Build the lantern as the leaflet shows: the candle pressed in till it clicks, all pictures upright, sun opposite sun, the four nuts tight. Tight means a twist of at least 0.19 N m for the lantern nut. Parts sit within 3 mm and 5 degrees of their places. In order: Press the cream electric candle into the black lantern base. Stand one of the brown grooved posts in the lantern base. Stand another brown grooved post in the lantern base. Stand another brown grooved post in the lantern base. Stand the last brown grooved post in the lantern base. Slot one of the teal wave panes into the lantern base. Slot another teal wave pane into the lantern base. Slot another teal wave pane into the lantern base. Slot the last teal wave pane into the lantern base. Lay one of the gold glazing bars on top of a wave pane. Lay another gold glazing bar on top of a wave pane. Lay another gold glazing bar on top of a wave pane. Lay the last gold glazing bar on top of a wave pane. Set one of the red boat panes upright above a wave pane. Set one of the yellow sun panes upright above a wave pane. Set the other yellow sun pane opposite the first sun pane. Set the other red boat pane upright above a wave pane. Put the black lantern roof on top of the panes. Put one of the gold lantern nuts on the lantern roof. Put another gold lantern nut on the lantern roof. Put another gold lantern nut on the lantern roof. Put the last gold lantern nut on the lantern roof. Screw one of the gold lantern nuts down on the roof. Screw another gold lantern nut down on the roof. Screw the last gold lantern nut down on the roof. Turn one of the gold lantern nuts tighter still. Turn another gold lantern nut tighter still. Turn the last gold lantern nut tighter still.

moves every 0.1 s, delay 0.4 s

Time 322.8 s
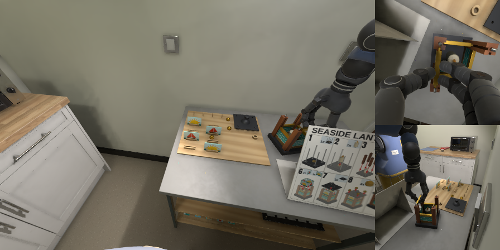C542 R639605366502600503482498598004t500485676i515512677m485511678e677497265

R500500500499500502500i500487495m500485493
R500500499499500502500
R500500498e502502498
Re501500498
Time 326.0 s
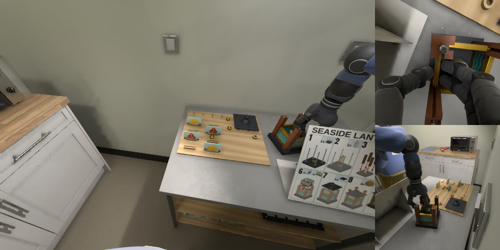C542 R639622366499600502482498598013t500482676i515517678m485517678e679505268

R499457500e494481495
R497456500499499500500e493481497
R488462503499492500500e491483503
R476471506500482500500e487483510
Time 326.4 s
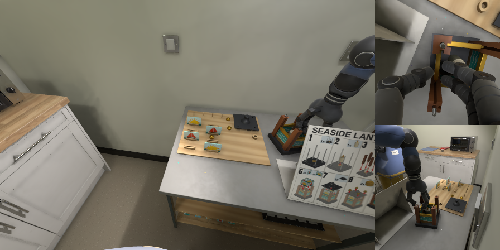C542 R639613366499600502482497598015t500481676i515518678m485518678e678501266

R460482510500469500500e482483520
R447490514500459499500e477484530
R440497516500453499500e473486536
R438503516500451499500e471488537
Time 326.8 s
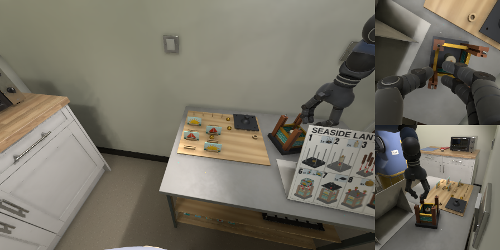C542 R635598368499600502470498595015t500481676i515518678m485518678e675492266

R438507516500451500500e470491537
R439509515501452500500e468493537
R439511515501452501500e467494537
R439512515500452501500e465496538
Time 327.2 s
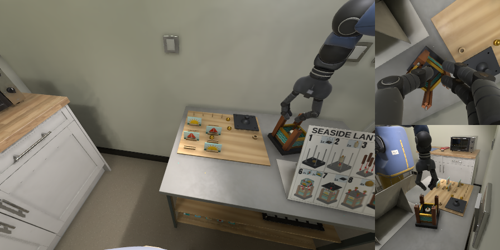C542 R609597375500600501413499550015t500481676i515518678m485518678e663485280

R440514516500453500500e463498538
R440517516501453500500e460499537
R441518516501453501500e458499535
R441519515501453501500
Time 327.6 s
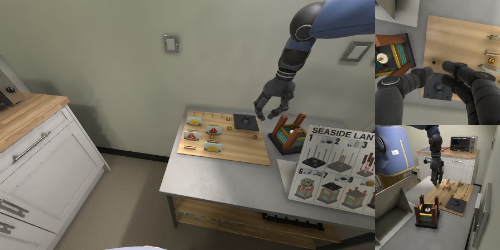C542 R586601381500600500400500491015t500481676i515518678m485518678e648481296

R443521514501455500500
R445523514501457500500e455506533
R452524512501463501500e460507528
R462522509501471501500
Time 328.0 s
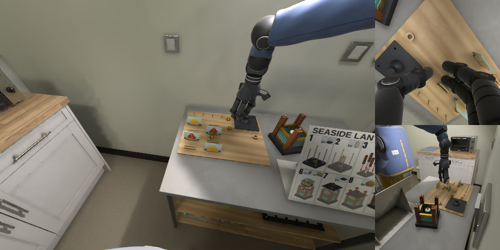C542 R562609388500600500429500430015t500481676i515518678m485518678e629479311

R478518505501482501500
R489513502501491501500
R497506500
hold
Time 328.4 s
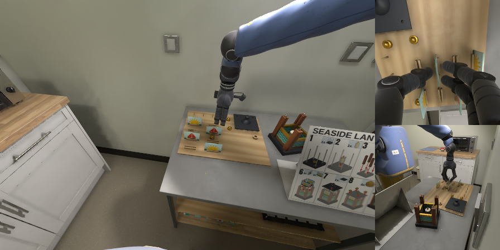C542 R543620393500600500475500403015t500481676i515518678m485518678e612482323

R499499500500500500500
R498499500
hold
hold
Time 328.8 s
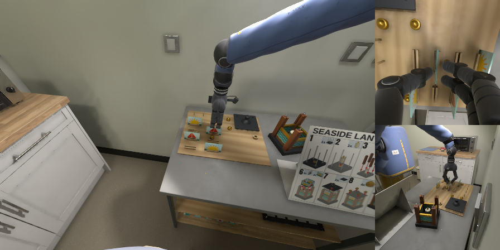C542 R540623393500600501483501401015t500481676i515518678m485518678e610484325

R499502499
R499506500
R499512500
R499516500
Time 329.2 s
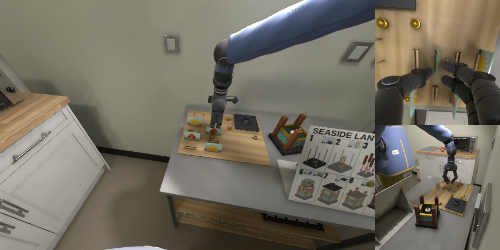C542 R540623394500600500484500401015t500481676i515518678m485518678e610484326

R498514499
R498509499
hold
R499500499
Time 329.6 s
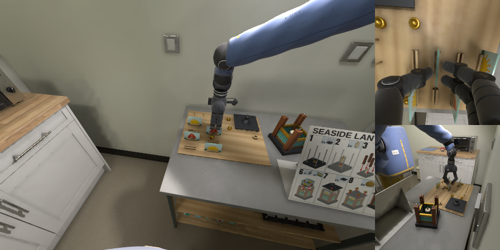C542 R540628394500600500483500401015t500481676i515518678m485518678e610487328

hold
hold
Rt500505500i500495500m500495500
hold
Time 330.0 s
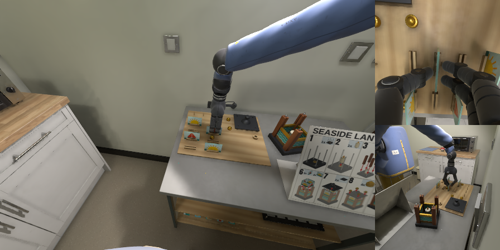C542 R540631394500600500483500401015t500481676i515518678m485518678e610489329

Ri500495500m500495500
Rt500505500i500495500m500495500
Ri500495500m500495500
Rt500505500i500494500m500495500
R499496499t500502499i500498499m500498499
R500490499t500507496i500494497m500495497
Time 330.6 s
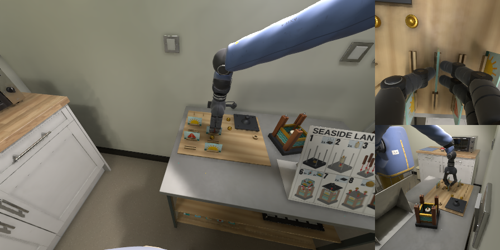C542 R540631394500600500483500401005t500485676i515513678m485513678e610489328

R501481499t500512493i500491495m500491495e500489493
R504471499t500513493i500490495
R512461499500499499500t500513494m500491496
R524454499500497499500t500512495
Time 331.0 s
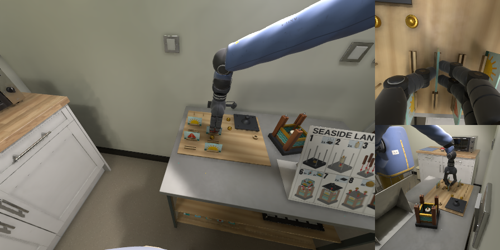C542 R540630394500600500483500401001t500487677i515510679m485511679e610488328

R536453498499496500500e519473472
R546456497499496500500e523475470
R552461497499495500500e524479470
R555467497499495499500e532494474
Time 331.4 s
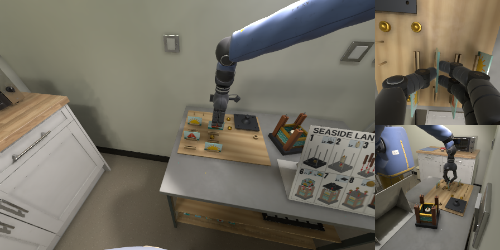C542 R546614393500600501485501401000t500488676i515510678m485510677e613478320

R556471497498495499500e534501477
R558474498498494499500e536508480
R559475498498494499500e531505479
R561479496498494499500e524500479
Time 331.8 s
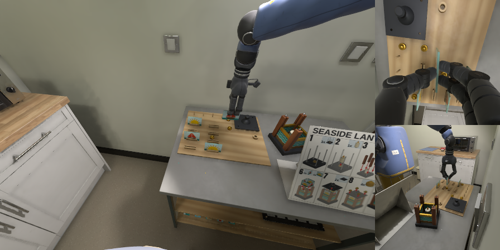C542 R564600393500600500491500400000t500488676i515510678m485510677e625470307

R561481496499494499500e517495479
R561485496499494499500e515496481
R563489497499494499500e513498484
R563494497498494499500e517507489
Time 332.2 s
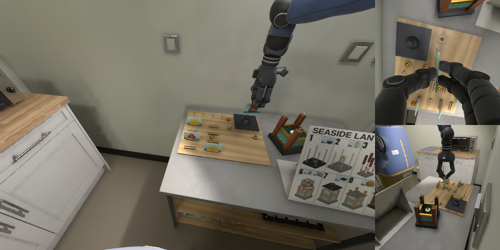C542 R589590391500600498500498400000t500488676i515510678m485510677e638470296

R557501497499495499500e522517494
R548510497499496499500
R533515498499497499500
R515514499
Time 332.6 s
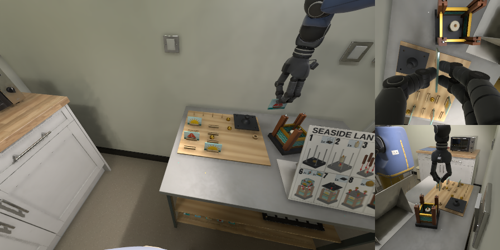C542 R615584390500600497509497400000t500488676i515510678m485510677e645470288

R503509499500499499500
R499504499
R499500499
hold
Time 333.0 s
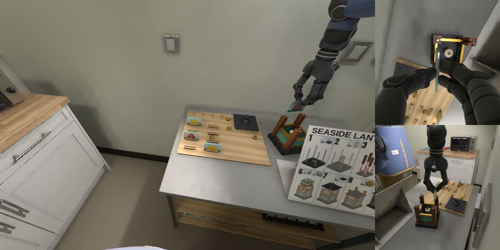C542 R633589389500600495514495401000t500488676i515510678m485510678e651475287

hold
R499501500499501502500
R500504500499502505500
R500505500499501505500
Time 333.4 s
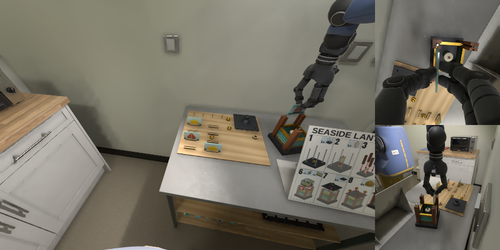C542 R634591389500600495515495401000t500488676i515510678m485510677e652476287

R500504499
R500501500
R501500499
R500500499500500498500
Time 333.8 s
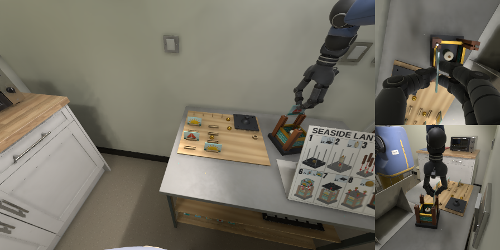C542 R634593389495600494513495401000t500488676i515510678m485510677e653479287

R499502499500500497500
R496502499501500496500
R496502499501500496500
hold
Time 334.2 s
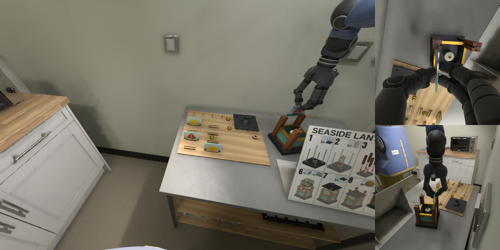C542 R635594389496600494514494401000t500488676i515510678m485510677e654479288

R498499499
hold
hold
R498503499
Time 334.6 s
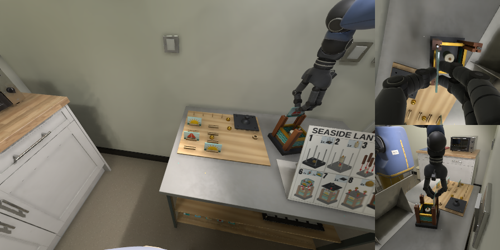C542 R634596389500600494513495401000t500488676i515510678m485510677e653479288

R498509499
R499518499
R499523500e508521508
R498521500e511524507
R498515499e510522505
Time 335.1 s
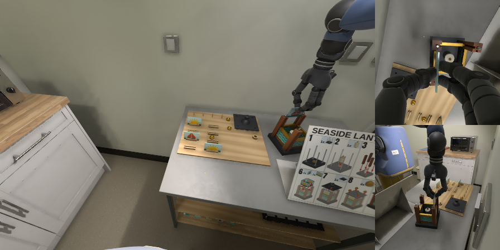C542 R634597389500600494513495401000t500488676i515510678m485510677e653480289

R499510499
R499507499
R498502500
hold
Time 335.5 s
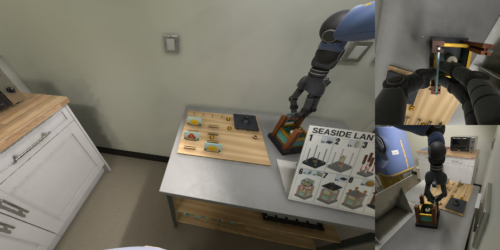C542 R634606389500600494513494401000t500488676i515510678m485510677e657487291

hold
R499498499
Rt500509496i500493497m500493497
Rt500503499i500497499m500498499
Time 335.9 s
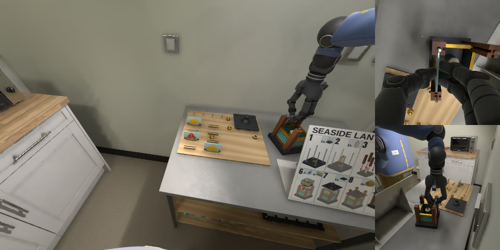C542 R634608389500600494513494401000t500488676i515510678m485510677e657489291

Rt500499500i500501500m500501500
Rt500498500i500502500m500502500
Rt500497500i500503500m500503500
Rt500497500i500503500m500503500
hold
Ri500503500m500502500
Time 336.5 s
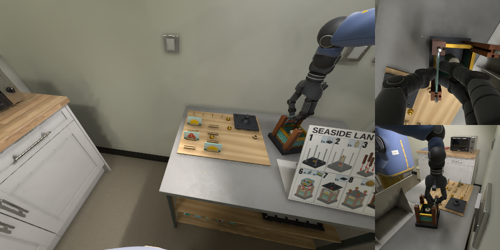C542 R634608389500600494513495401002t500487676i515511678m485512678e657489291

R499498499t500499500m500502500
R499492499t500499500i500502500
R499485499500500501500t500499500
R496475498
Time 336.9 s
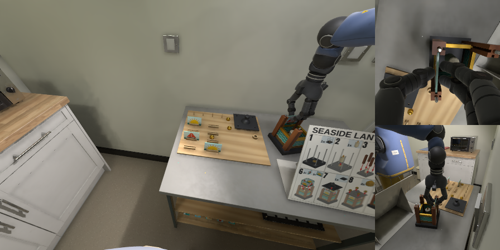C542 R634608389500600494513495401009t500484676i515515678m485515678e657489291

R490469497499501500500
R474472493500502500500
R456481490500504499500e493490500
R444492485500505499500e493494504
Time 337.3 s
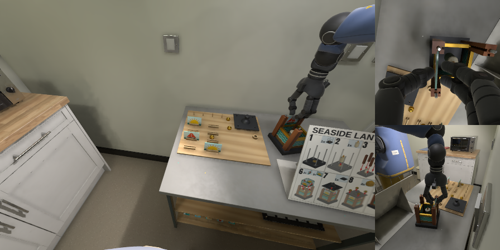C542 R634603389499600495513495401011t500483676i515516678m485516678e657486289

R437498484501505500500e493498507
R435504483501505500500e494502510
R434508483501506500500e492505514
R434511484501506500500e490507518
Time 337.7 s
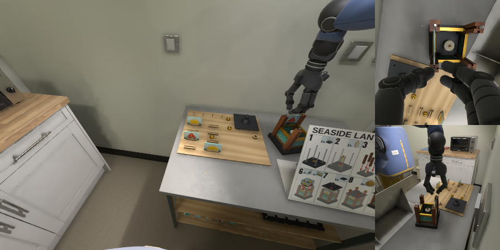C542 R618595385500600495508495400011t500483676i515516678m485516678e654481289

R435514483501505501500e488508520
R436515483501505501500e486508522
R436517483501506501500e483510525
R436519484501506501500e480512528
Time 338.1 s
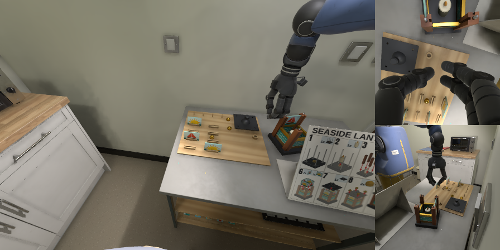C542 R588599378501600498499498400011t500483676i515516678m485516678e650481294

R437520484501505501500e477513530
R439522484501505501500e474515531
R441525485501505501500e472517532
R448526487501504501500
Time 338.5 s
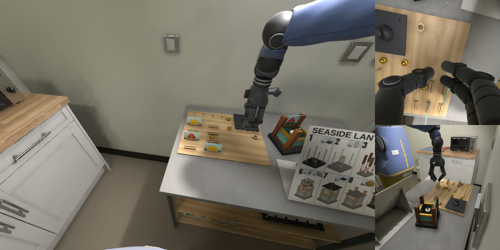C542 R565606372501600499492499400011t500483676i515516678m485516678e642484305

R459524489501503500500
R474520493
R486514496500501501500
R495507498500501501500
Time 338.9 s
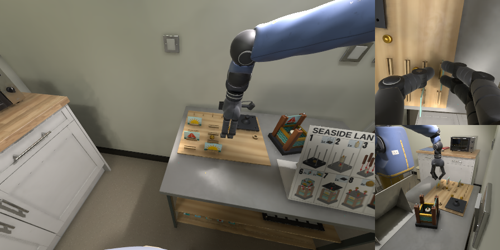C542 R542617366500600500485501401011t500483676i515516678m485516678e630489318

hold
hold
R498507499
R498514499
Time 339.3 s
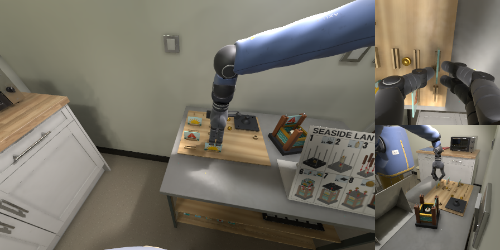C542 R535623364500600501483501401011t500483676i515516678m485516678e625494323

R499518500
R499515500
R499509499
hold
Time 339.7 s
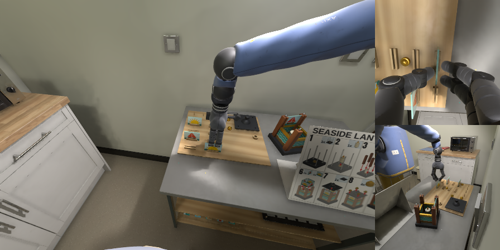C542 R535627364500600501483501401011t500483676i515516678m485516678e625496325

hold
hold
Rt500503500i500496500m500496500
Rt500504500i500495500
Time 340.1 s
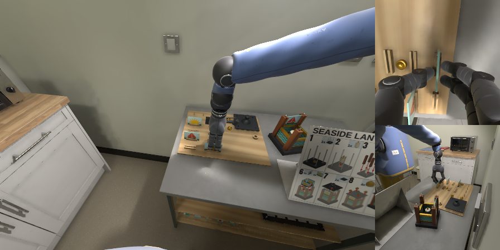C542 R535631364500600501483501401011t500483676i515516678m485516678e625499326

Ri500495500m500496500
Rt500504500i500495500m500495500
Rt500504500i500495500
Rt500499500i500499500m500495500
Rt500504498i500496498m500497498
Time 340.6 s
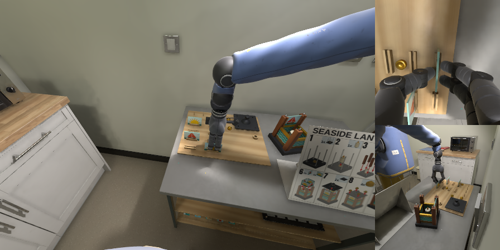C542 R535631364500600501483501401005t500486676i515513678m485513678e625499326

Rt500509496i500493497m500494497
R499498499t500514494i500490496m500492496e501498499
R499492499e501495497
R500485499t500513494i500490495m500491496e503491494
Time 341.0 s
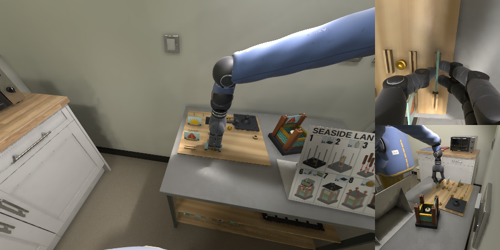C542 R535631364500600501483501401001t500486677i515510678m485510678e625499326

R503475500500501500500e507488490
R509465502500503500500e511481484
R522458503500507501500i500490496e521479475
R535454505500512501500e530479467
